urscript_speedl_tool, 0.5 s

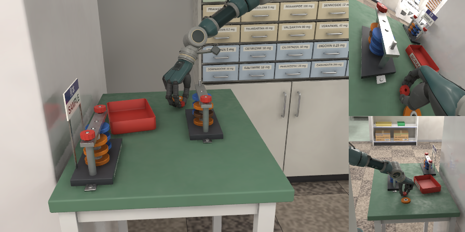R 7 387 1094, 1 100 0, -67 1 -74, 21, tips 15 27 124, 24 61 125, 6 63 125, -10 43 56, -22 42 51. Camera 406, -1 37 93, 100 3 0

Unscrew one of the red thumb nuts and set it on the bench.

speedl(in_tool([0.000, 0.000, 0.005, 0.00, 0.00, 0.00]), a=5)
rq_move(197)
set_thumb([-0.002, -0.039, 0.010])
set_index([0.003, 0.018, 0.005])
set_middle([0.001, 0.020, 0.008])
set_ring([0.000, 0.000, 0.000])
set_little([0.000, 0.000, 0.000])
